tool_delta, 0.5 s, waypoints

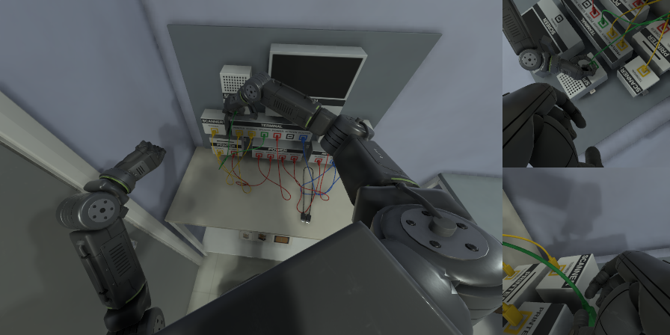R -67 414 597, 5 87 48, -99 0 12, 7, tips 14 25 90, 15 54 92, 5 36 62, -8 34 55, -18 33 50. L -293 338 324, -46 18 87, -88 0 -47, 14, tips 14 -21 90, 14 -58 91, 5 -37 62, -8 -34 55, -18 -33 50. Base. Head -25 52. Camera 1603, 0 79 61, 100 0 0

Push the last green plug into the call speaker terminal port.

R500500500500500500493t500505500i501491500m500500500r500500500l500501499 L500500500500500500501t500500500i500500500m500500500r500499499l500500500
